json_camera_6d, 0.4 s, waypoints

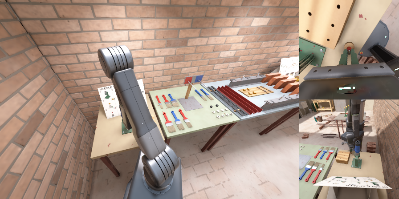R -63 283 773, 1 76 65, 70 46 -54, 10. Base. Camera 768, 0 -75 -66
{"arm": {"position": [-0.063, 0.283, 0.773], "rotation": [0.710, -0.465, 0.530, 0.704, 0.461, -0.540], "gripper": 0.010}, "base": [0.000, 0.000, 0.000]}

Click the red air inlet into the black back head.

{"arm": {"position": [-0.076, 0.154, 0.673], "rotation": [0.335, -0.617, 0.712, 0.942, 0.219, -0.253], "gripper": 0.000}, "base": [0.000, 0.000, 0.000]}
